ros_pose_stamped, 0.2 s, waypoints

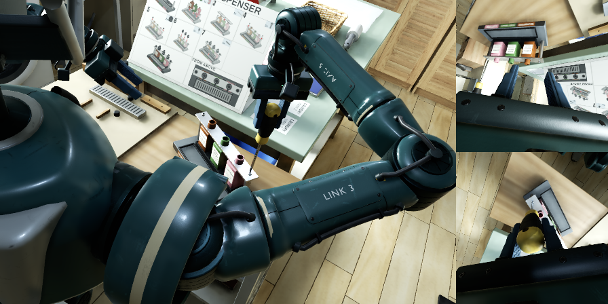R 435 -229 1077, -1 1 -100, -55 83 1, 33. L 453 96 1021, 35 -62 -70, 87 50 0, 45. Base. Camera -166 -300 1536, 71 16 -69, 37 -91 16
right_pose: {position: {x: 0.4353, y: -0.2294, z: 1.0771}, orientation: {x: 0.287, y: -0.958, z: -0.004, w: 0.002}}
right_gripper: {position: 0.0330}
left_pose: {position: {x: 0.4531, y: 0.0960, z: 1.0209}, orientation: {x: 0.462, y: 0.797, z: -0.195, w: 0.335}}
left_gripper: {position: 0.0455}
base: {forward: 0.0000, left: 0.0000, turn_left: 0.000}

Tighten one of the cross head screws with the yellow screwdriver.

right_pose: {position: {x: 0.4356, y: -0.2297, z: 1.0705}, orientation: {x: 0.287, y: -0.958, z: -0.004, w: 0.002}}
right_gripper: {position: 0.0003}
left_pose: {position: {x: 0.4531, y: 0.0960, z: 1.0200}, orientation: {x: 0.462, y: 0.797, z: -0.195, w: 0.335}}
base: {forward: 0.0000, left: -0.0001, turn_left: 0.000}
